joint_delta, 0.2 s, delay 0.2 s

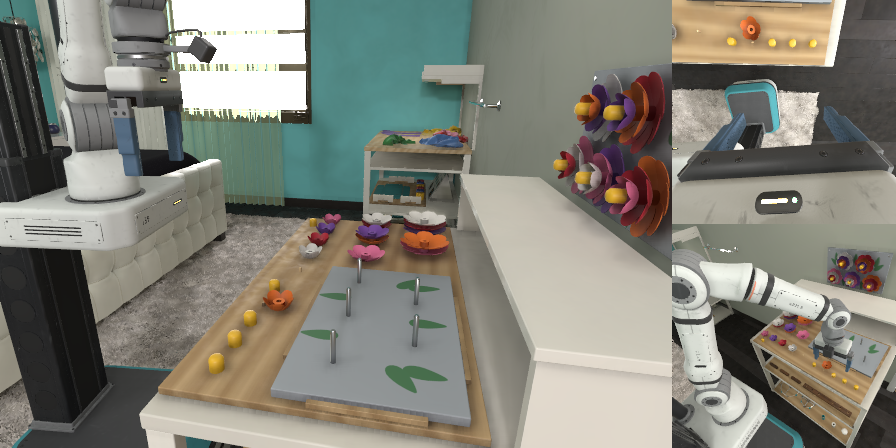R joints 46 11 114 0 55 -46, 368 -316 1050, 0 0 -100, 0 -100 0, 110. Torso joints 488. Base. Camera 675 -875 1148, -8 95 -32, 100 9 1

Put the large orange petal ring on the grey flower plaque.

R567415568528492418500 B573495465
